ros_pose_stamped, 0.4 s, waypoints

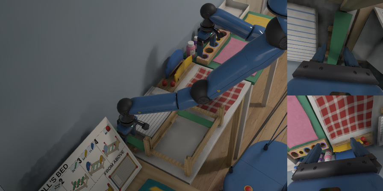R 532 -18 187, 0 0 -100, 0 100 0, 94. L 527 574 51, 9 2 -100, -18 98 0, 56. Base. Camera -254 1136 1312, 52 -46 -72, -72 -68 -9
right_pose: {position: {x: 0.5315, y: -0.0183, z: 0.1868}, orientation: {x: 0.000, y: -1.000, z: 0.000, w: 0.000}}
right_gripper: {position: 0.0940}
left_pose: {position: {x: 0.5268, y: 0.5744, z: 0.0514}, orientation: {x: -0.090, y: 0.995, z: 0.006, w: 0.044}}
left_gripper: {position: 0.0560}
base: {forward: 0.0000, left: 0.0000, turn_left: 0.000}

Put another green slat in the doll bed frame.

right_pose: {position: {x: 0.5315, y: -0.0184, z: 0.1880}, orientation: {x: 0.000, y: -1.000, z: 0.000, w: 0.000}}
left_pose: {position: {x: 0.5262, y: 0.5741, z: 0.0512}, orientation: {x: -0.090, y: 0.995, z: 0.006, w: 0.045}}
left_gripper: {position: 0.0160}
base: {forward: 0.0005, left: 0.0005, turn_left: 0.000}
